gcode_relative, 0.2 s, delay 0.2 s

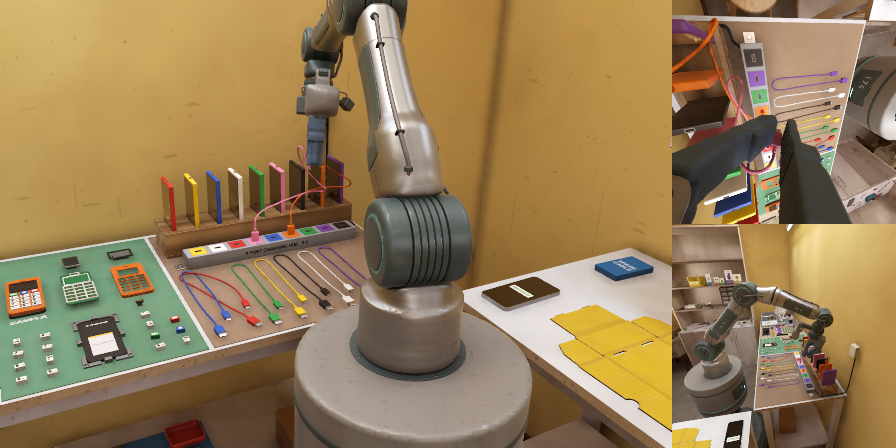R 583 96 200, -34 7 -94, -94 -1 34, 11. Base. Camera -764 212 622, 91 -11 -39, -11 -99 3

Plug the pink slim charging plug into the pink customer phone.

G91 G1 X19.4 Y13.9 Z8.7 A4.5 B-3.4 C4.9 S8.3
